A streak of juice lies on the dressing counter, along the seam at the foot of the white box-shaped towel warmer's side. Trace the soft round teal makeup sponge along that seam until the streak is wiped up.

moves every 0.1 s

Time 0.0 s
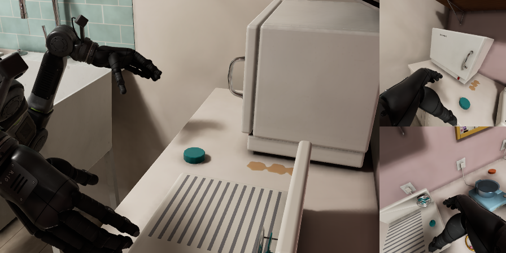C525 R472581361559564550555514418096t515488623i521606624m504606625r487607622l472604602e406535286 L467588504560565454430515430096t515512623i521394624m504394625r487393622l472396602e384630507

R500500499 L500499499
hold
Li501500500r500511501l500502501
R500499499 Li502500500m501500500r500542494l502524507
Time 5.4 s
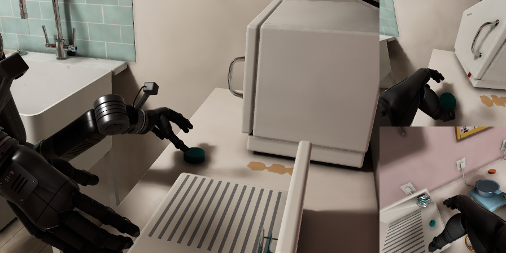C525 R472581361559564550555514418096t515488623i521606624m504606625r487607622l472604602e407523289 L496617481574567503495510401083t515502624i524404626m507404625r490460566l479461560e394630468

hold
L506507498t500494500i500504500m500505500
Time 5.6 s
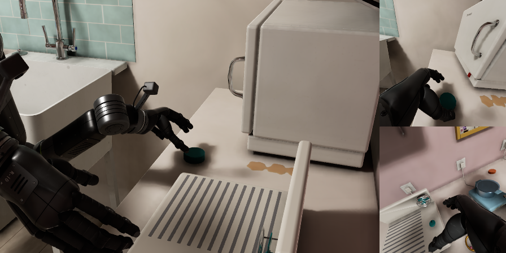C525 R472581361559564550555514418096t515488623i521606624m504606625r487607622l472604602e407523289 L496617481574567503495510401083t515502624i524404626m507404625r490460566l479461560e394630468

L512515496e504498504
L512518496t500494500i500504500m500505500e503498506
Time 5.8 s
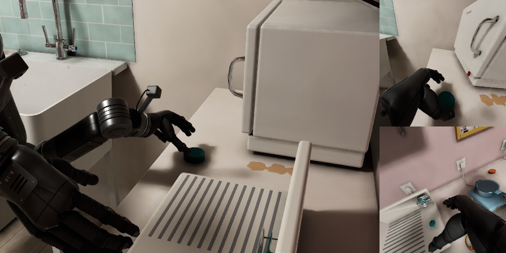C525 R472581361559564550555514418096t515488623i521606624m504606625r487607622l472604602e407523289 L499620481574567503495510401076t515498624i524407626m507407625r490460566l479461560e395630468

L507516498t500498500i500499500m500501500e500499503
L503516499t500491501i500503500m500504500r500500499l500500499e496500501
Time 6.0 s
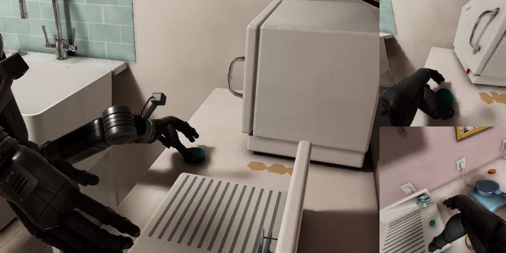C525 R472581361559564550555514418096t515488623i521606624m504606625r487607622l472604602e407523289 L501624480574567503495510401072t515496624i524408626m507409625r490460566l479461560e395630469

L501514499t500499500i500501500m500502500r500500501l501500500e496498506
L500509499t500496500m500502500r500500499e498498507
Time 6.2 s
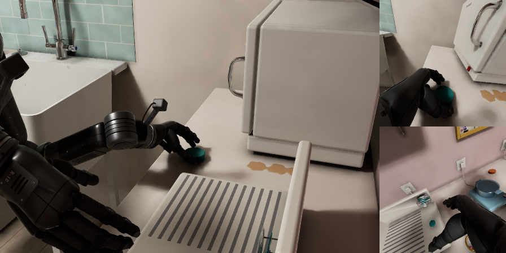C525 R472581361559564550555514418096t515488623i521606624m504606625r487607622l472604602e407523289 L501627480574567503495510401066t515492625i524410626m507411625r490460566l479461559e394630470

Lt500504500i500501500r500500501e500499504
hold
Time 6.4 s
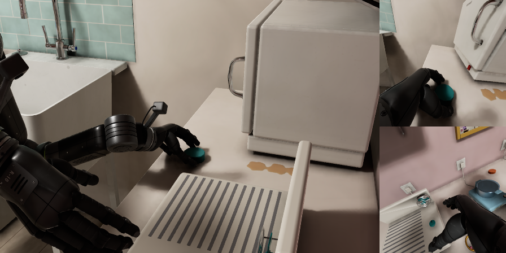C525 R472581361559564550555514418096t515488623i521606624m504606625r487607622l472604602e407523289 L501628480574567503495510401067t515493624i524410626m507411625r490460566l479461560e394630471

hold
hold
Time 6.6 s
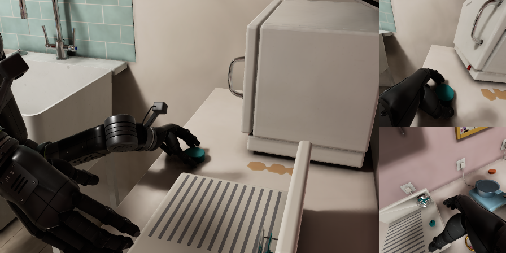C525 R472581361559564550555514418096t515488623i521606624m504606625r487607622l472604602e407523289 L501628480574567503495510401069t515495625i523410626m507411625r490460567l479461560e394630471

L501499500t500495500i500504500m500506500
L502499500t500490500i500510500m500511500
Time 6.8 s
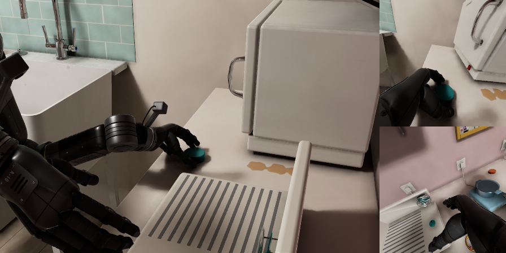C525 R472581361559564550555514418096t515488623i521606624m504606625r487607622l472604602e407523289 L501628480574567503495510401068t515495625i523411626m507412625r490460567l479461560e394630471

Lt500490500i500511500m500512500
Lt500490500i500511500m500505500
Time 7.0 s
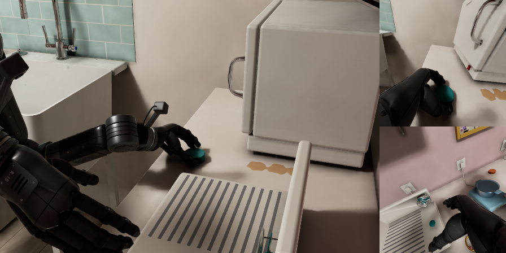C525 R472581361559564550555514418096t515488623i521606624m504606625r487607622l472604602e407523289 L502628480574567503495510401053t515488625i523419626m507421625r490460567l479461560e394630471

Lt500497500i500505500m500505500
Lt500497500i500504500
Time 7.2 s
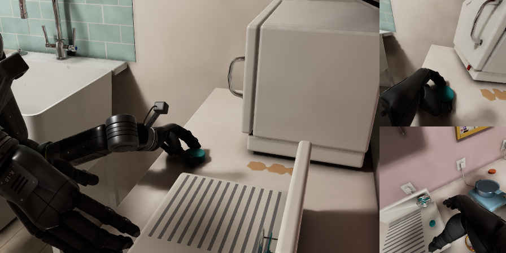C525 R472581361559564550555514418096t515488623i521606624m504606625r487607622l472604602e407523289 L502628480574567503495510401047t515485625i523424626m507422626r490460567l479461560e394630471

Lt500497500
L500497499t500496500
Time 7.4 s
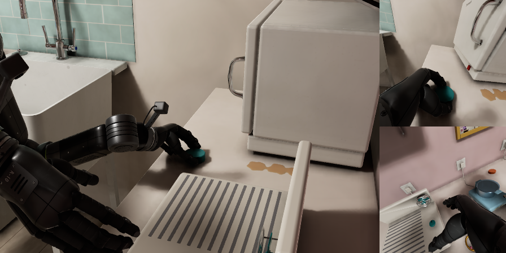C525 R472581361559564550555514418096t515488623i521606624m504606625r487607622l472604602e407523289 L502628480574567503495510401046t515485625i523425626m507423626r490460567l479461560e394630471

L503490498t500496499i500502499m500503499r500500499
L509482498500499500500t500489498i500506499m499507498r500500497l500500498
